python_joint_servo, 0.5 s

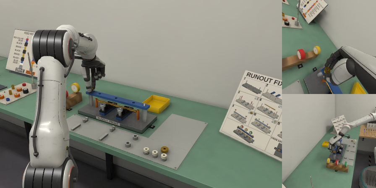R joints -29 21 87 -9 41 -13, 661 359 104, -1 0 -100, 87 50 -1, 24, tips 21 43 177, 34 88 178, 9 89 178, -14 57 94, -30 56 84. Torso joints 373. Base. Camera -307 -487 651, 79 45 -42, 49 -87 0
arm.servo_j([-0.500, 0.369, 1.518, -0.151, 0.712, -0.228])
arm.gripper.move(0.024)
arm.move_thumb(0.021, 0.043, 0.177)
arm.move_index(0.034, 0.088, 0.178)
arm.move_middle(0.009, 0.089, 0.178)
arm.move_ring(-0.014, 0.057, 0.094)
arm.move_little(-0.030, 0.056, 0.084)
torso.move(0.373)
base.move(0.000, 0.000, 0.000)

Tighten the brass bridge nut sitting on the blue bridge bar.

arm.servo_j([-0.508, 0.367, 1.520, -0.196, 0.714, -0.157])
arm.gripper.move(0.005)
arm.move_thumb(0.024, 0.071, 0.168)
arm.move_index(0.031, 0.074, 0.173)
arm.move_middle(0.008, 0.076, 0.172)
arm.move_ring(-0.014, 0.057, 0.088)
arm.move_little(-0.029, 0.057, 0.078)
